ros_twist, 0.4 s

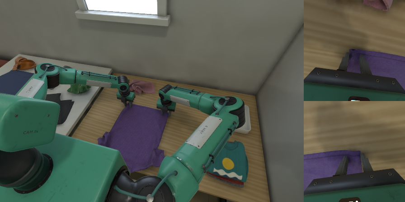R 620 -166 14, 0 0 -100, 0 -100 0, 37. L 629 103 14, 0 0 -100, 0 -100 0, 29. Base. Camera 35 -288 871, 60 22 -77, 28 -96 -5

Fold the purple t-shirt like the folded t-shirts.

right_twist: {linear: {x: 0.001, y: 0.013, z: 0.000}, angular: {x: -0.01, y: 0.00, z: 0.00}}
right_gripper: {position: 0.022}
left_twist: {linear: {x: 0.001, y: -0.012, z: 0.001}, angular: {x: -0.01, y: 0.00, z: 0.00}}
left_gripper: {position: 0.022}
cmd_vel: {linear: {x: 0.000, y: 0.000}, angular: {z: 0.000}}
